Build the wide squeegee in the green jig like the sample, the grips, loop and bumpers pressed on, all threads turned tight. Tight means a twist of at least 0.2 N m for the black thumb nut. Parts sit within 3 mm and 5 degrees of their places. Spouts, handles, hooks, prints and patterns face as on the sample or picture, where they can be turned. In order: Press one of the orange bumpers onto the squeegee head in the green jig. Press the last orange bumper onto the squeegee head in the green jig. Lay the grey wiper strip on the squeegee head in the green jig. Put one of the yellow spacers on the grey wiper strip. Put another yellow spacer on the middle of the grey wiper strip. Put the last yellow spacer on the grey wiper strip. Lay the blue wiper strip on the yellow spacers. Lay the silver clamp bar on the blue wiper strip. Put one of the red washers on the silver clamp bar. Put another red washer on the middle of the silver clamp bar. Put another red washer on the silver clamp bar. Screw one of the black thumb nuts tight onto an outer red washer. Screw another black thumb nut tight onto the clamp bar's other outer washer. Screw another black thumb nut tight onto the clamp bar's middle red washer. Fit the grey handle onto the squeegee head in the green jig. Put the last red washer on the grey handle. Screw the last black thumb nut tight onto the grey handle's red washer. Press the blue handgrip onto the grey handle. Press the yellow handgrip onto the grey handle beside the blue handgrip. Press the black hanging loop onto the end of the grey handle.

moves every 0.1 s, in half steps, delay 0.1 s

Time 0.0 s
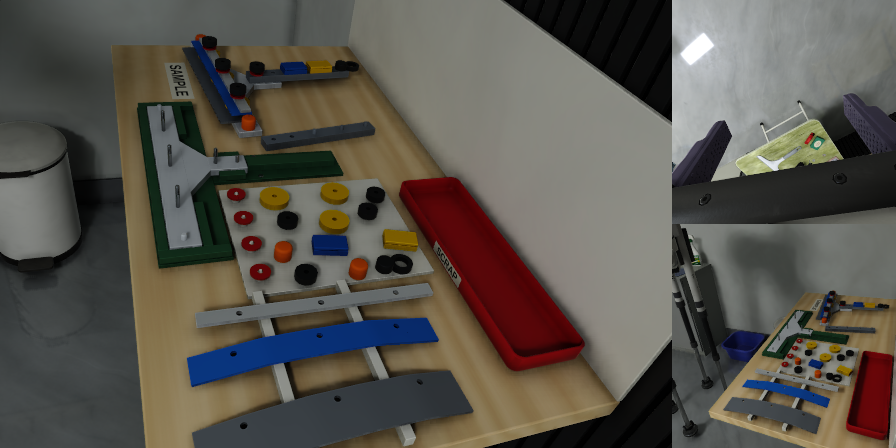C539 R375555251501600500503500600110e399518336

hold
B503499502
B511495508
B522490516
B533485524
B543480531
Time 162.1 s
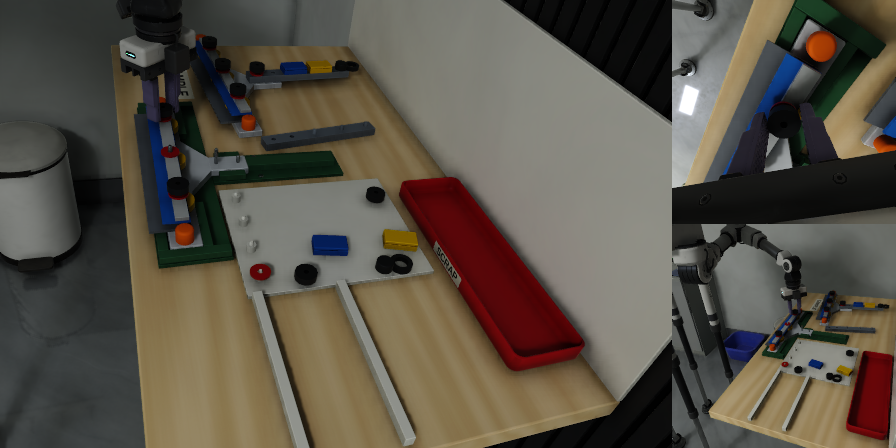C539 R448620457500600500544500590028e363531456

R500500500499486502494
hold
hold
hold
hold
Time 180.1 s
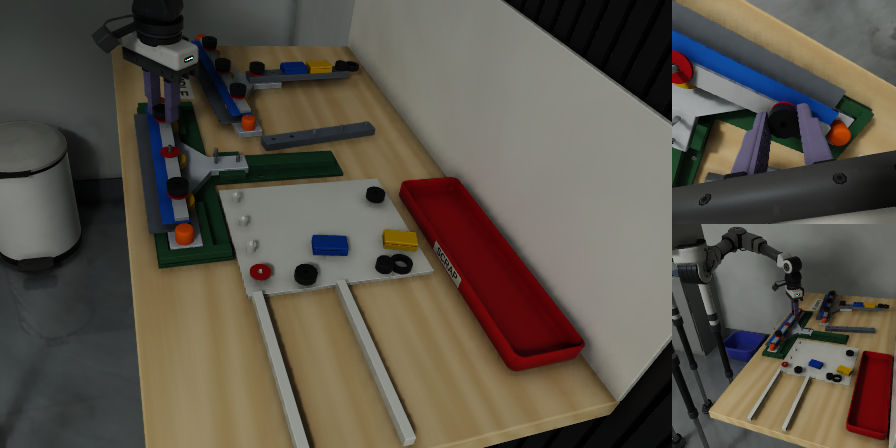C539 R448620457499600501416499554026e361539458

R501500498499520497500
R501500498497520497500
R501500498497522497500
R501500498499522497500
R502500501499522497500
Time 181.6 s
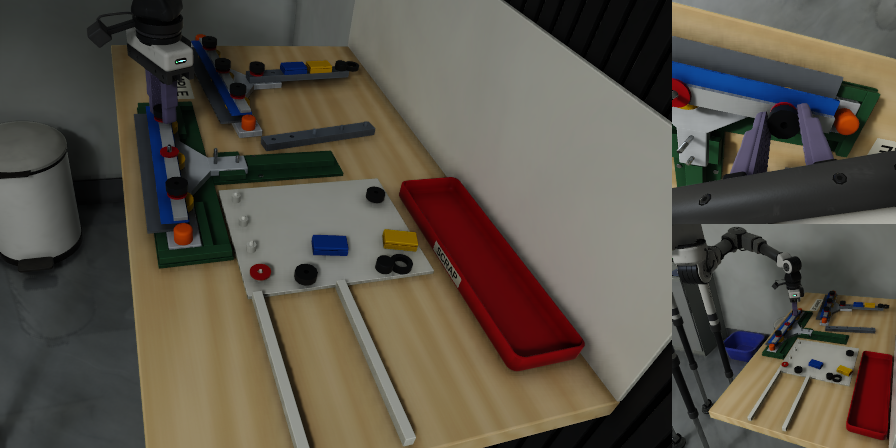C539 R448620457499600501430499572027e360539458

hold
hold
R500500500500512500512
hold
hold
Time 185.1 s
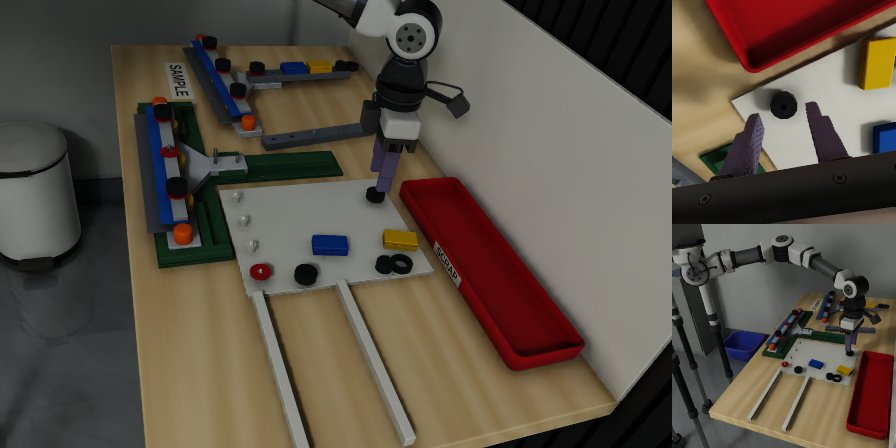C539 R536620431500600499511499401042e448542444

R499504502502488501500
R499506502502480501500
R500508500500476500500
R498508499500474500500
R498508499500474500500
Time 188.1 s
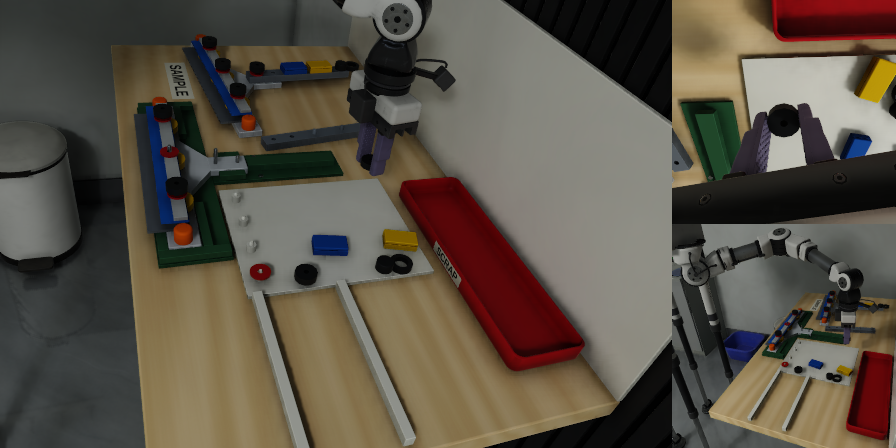C539 R529613431501600500555500416028e443536446

R369480502499406502500
R365486503498404504500e385456536
R365488503498404504500e380490538
R368488502497404503500e373500533
R369488504497402501500e368506524
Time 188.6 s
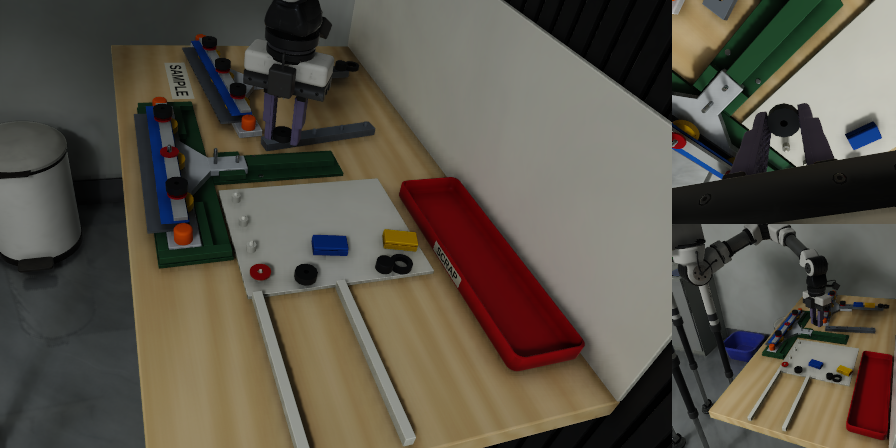C539 R494608432500600500599500488028e414524457

R369486504499404502500e369492509
R376488503498408504500e374504502
R387488502498416504500e384506494
R416492501499436502500e409498487
R445496501499460502500
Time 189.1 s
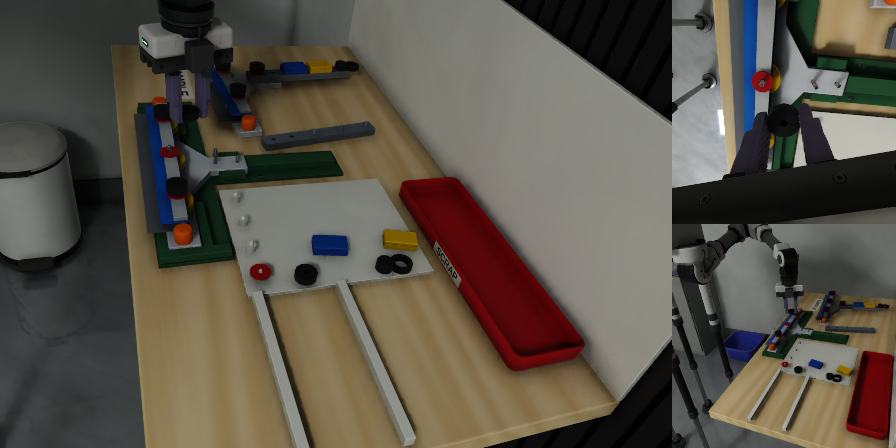C539 R461605433500600500576500565028e380524459

R474500499499480502500
R491500500
hold
hold
R502514501500496500500
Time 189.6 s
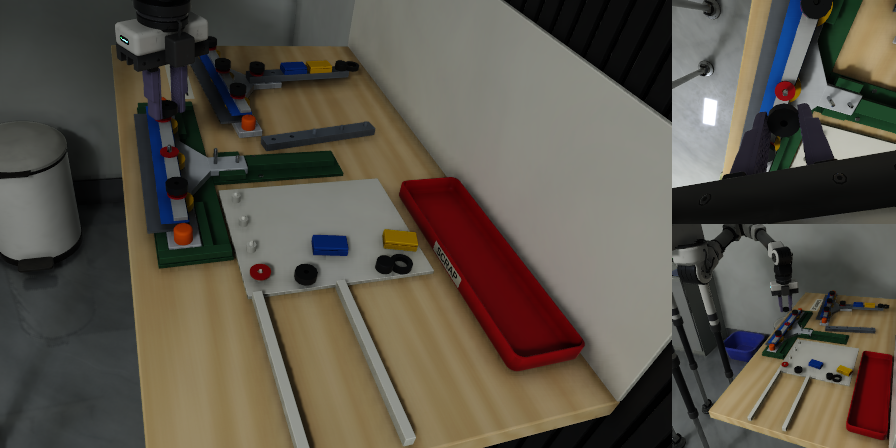C539 R456604433500600500567500575028e372523457

R502530501500490500500
R499544502500490500500
R499548502500490500500
R500542500
R501532498
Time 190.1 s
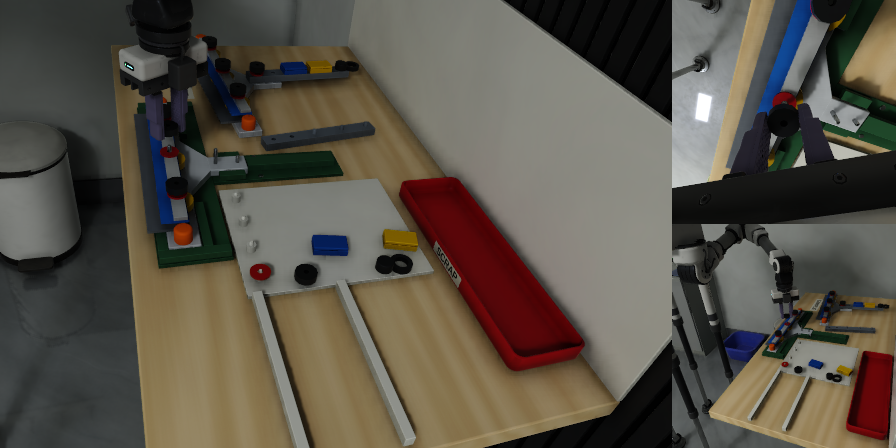C539 R456614433500600500560500580028e374526458

R500524500
R500518500
hold
R500502500
hold
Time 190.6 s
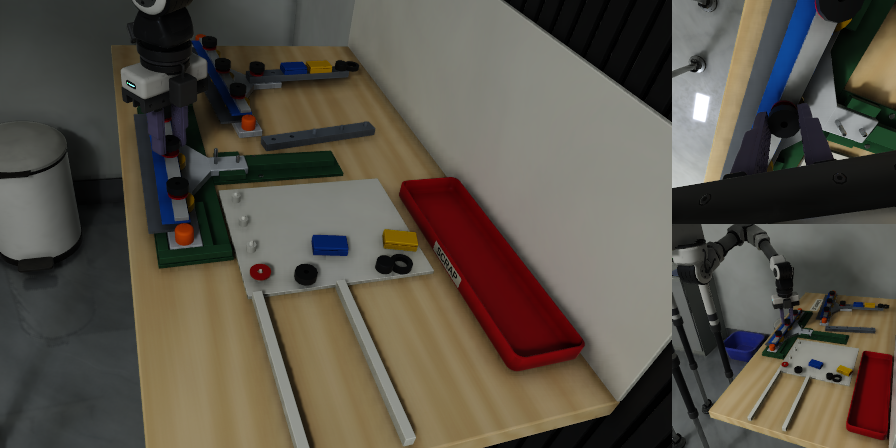C539 R456619433500600500560500580027e375529459

hold
hold
R500502500
hold
hold
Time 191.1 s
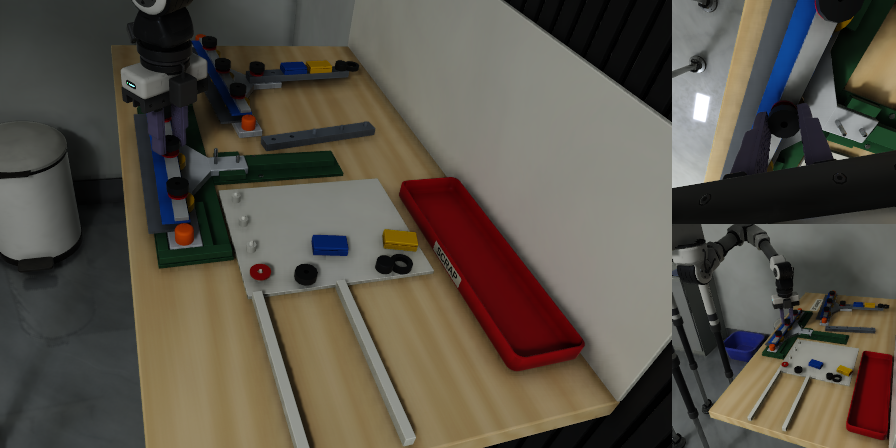C539 R456619433500600500560500580027e375529460

R500502500500526500500
R500502500500558500500
R500502500500588500500
R500502500501608498500
R500502500499616497500
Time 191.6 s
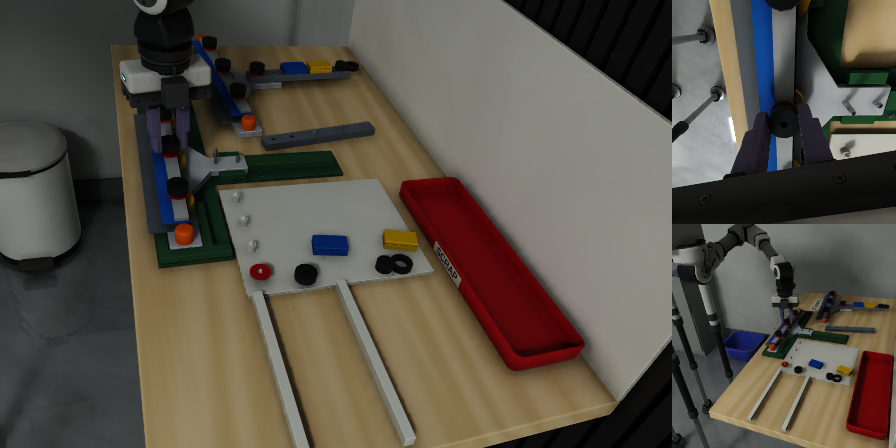C539 R456619433500600500591500542027e375530460

R500502500499618497500
R500502500499620497500
R500502500500620496500
R500502500500620496500e490516502
R500502500499620497500
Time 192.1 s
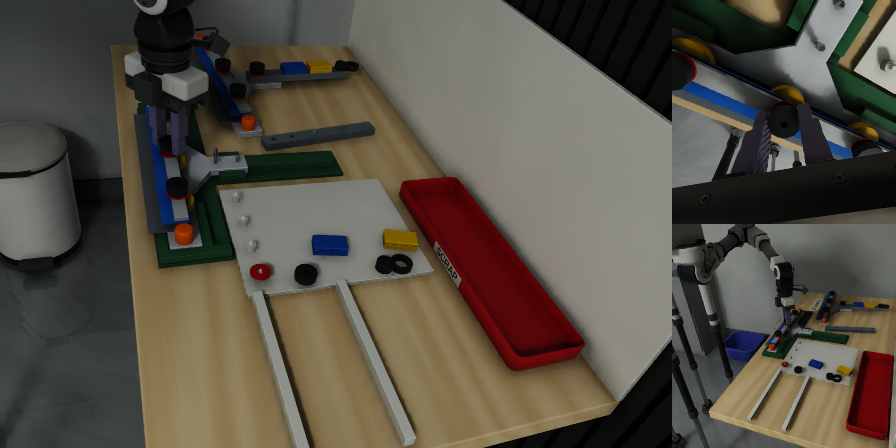C539 R456619433500600501579501439027e375531460

R500502500499620497500
R500502500499620497500
R500502500499618497500
R500502500499618497500
R497502501499618497500
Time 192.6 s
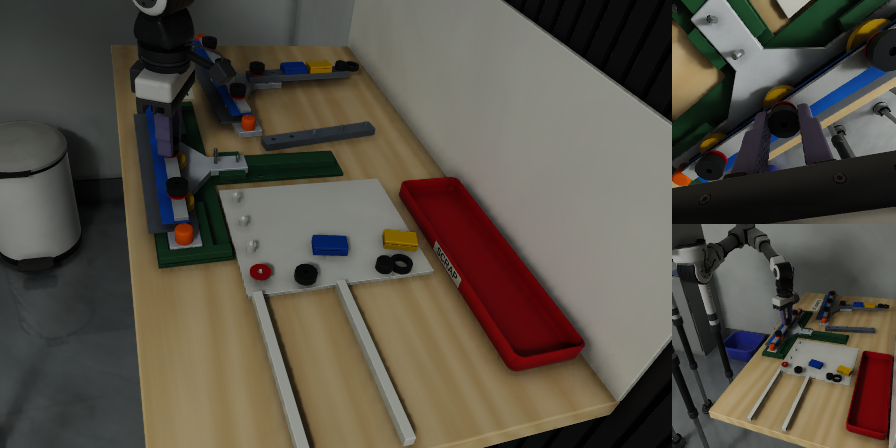C539 R456619433500600501480501402027e375533460

R497502501499620497500
R499502502499620497500
R500502500501618498500
R500502500501618498500e495512502
R500502500499620497500
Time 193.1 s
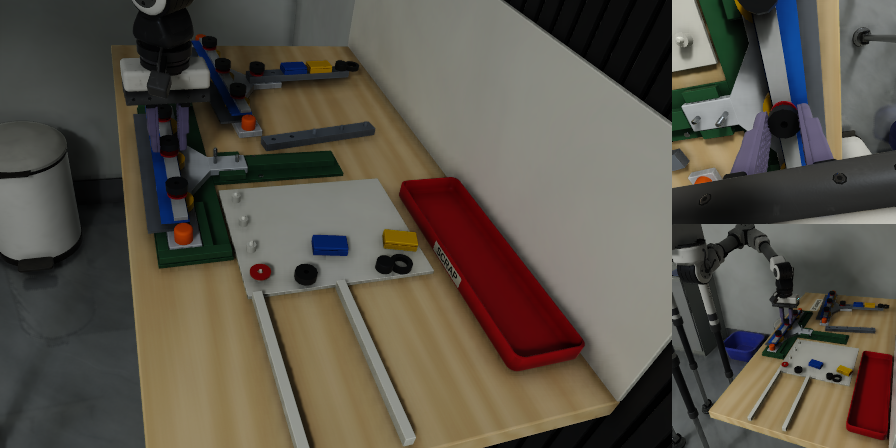C539 R456619433500600500403500474027e374534460

R502502501499618497500
R502502501499618497500
R502502501500618496500
R502502501500618496500
R502502501500618496500
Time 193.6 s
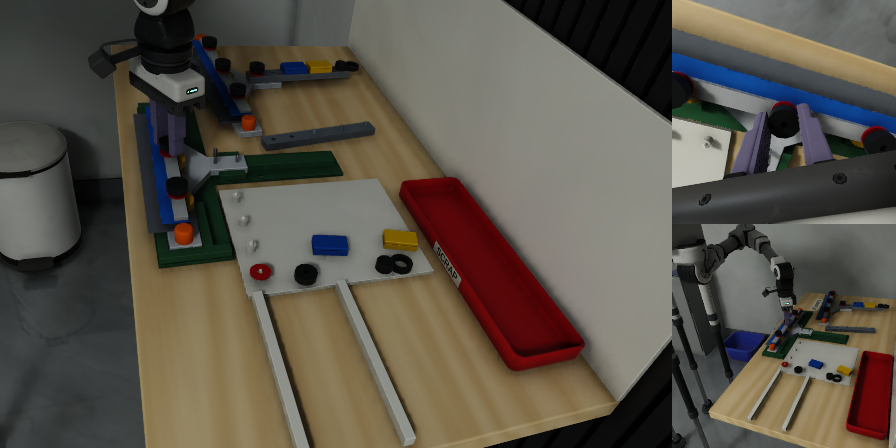C539 R456619433499600500433499575027e374535461

R502502501500616496512
R502502501499596497500
R500502500499568497500
R500502500499514497500
R500500500498458499500
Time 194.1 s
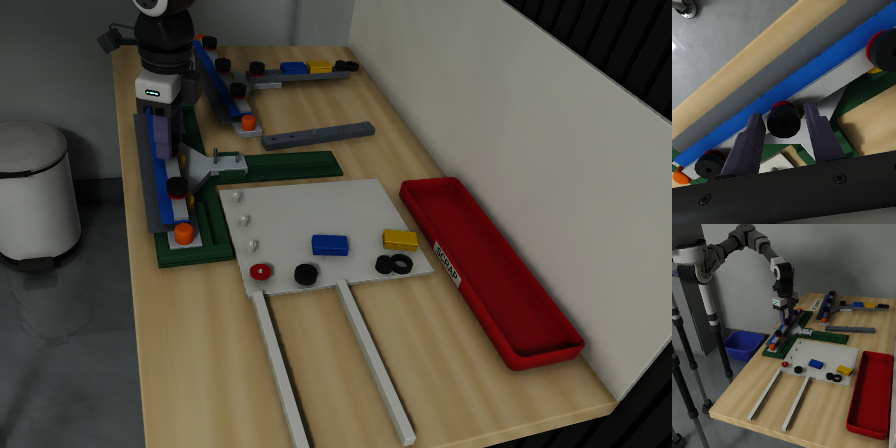C539 R456620433500600500510500599039e374536461

R500500500499416502500
R500500500499394502500e500502500
R501500498499384502500
R500500500499382502500
R500500500499382502500
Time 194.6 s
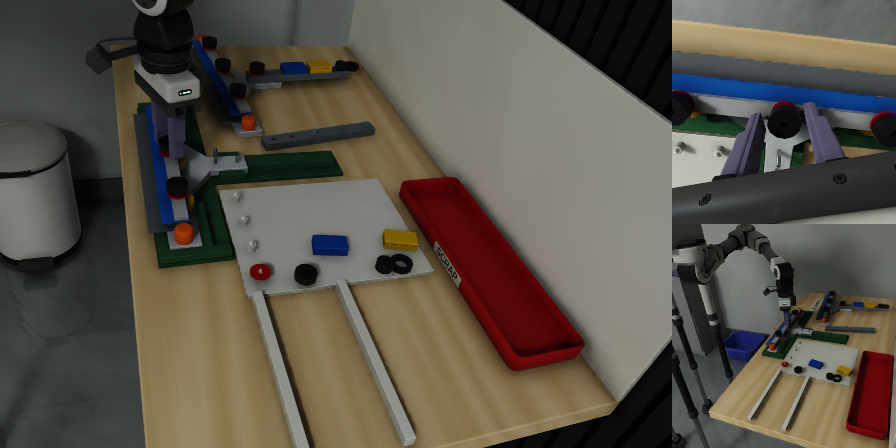C539 R456619433500600500431500572039e374536461

R500500500499382502500
R500500500499382502500e503500499
R500500500499382502500
R500500500499382502500
R500500500499382502500
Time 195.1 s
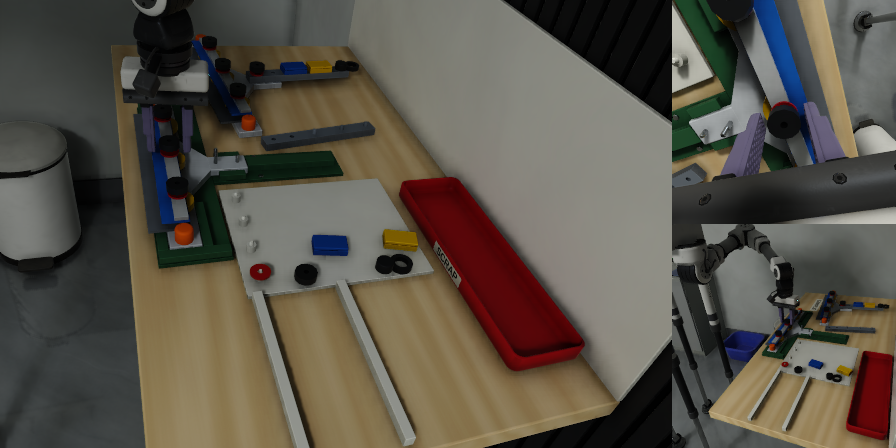C539 R456619433500600500405500470039e374535461

R500500500499382502500e503500499
R500500500499382502500
R500500500499382502500
R500500500499384502500
R500500500499384502500e503500499
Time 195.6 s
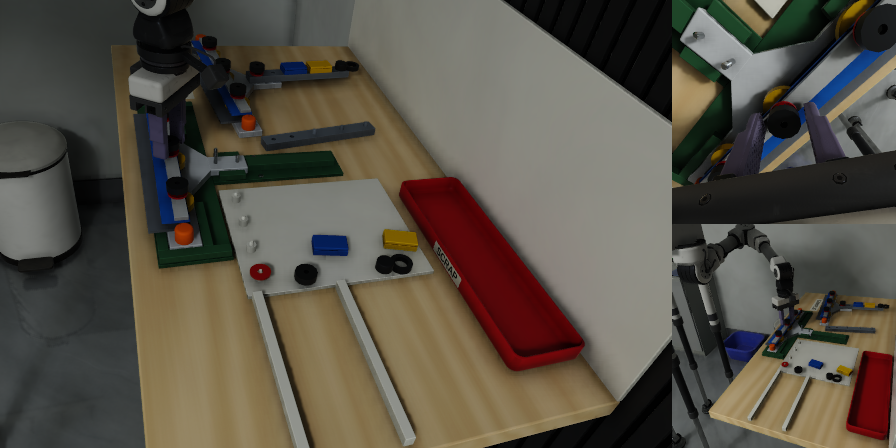C539 R456619433500600500483500401039e374534460

R500500500499382502500
R500500500499382502500
R500500500499382502500
R500500500499382502500
R500500500498382504500e502498501
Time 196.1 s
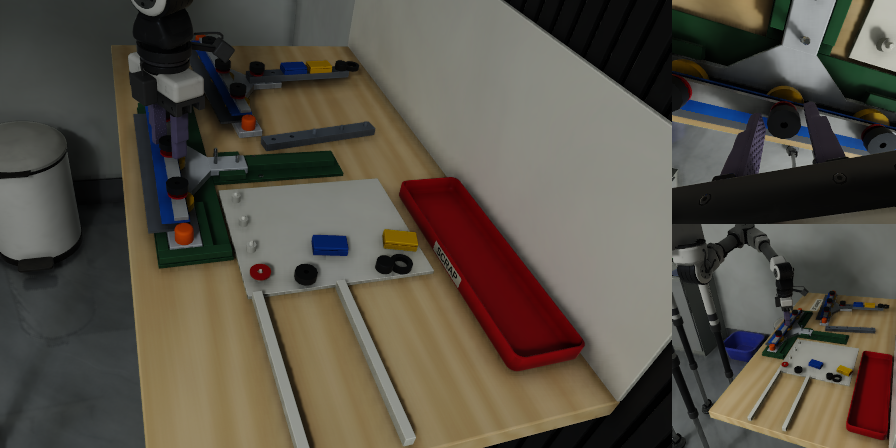C539 R456619433500600500580500440039e374532460

R498500499498382504500
R500500500501382503500
R500500500501382503500
R500500500499386502485e503500499
R500500500499404502500
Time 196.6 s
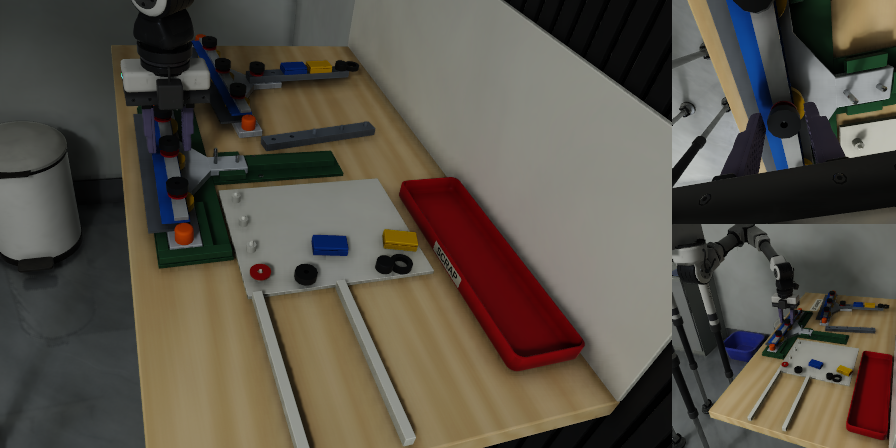C539 R456619433500600500589500545039e375531460

R500500500499428502500
R500500500500460500500
hold
R500500500500498500494
hold
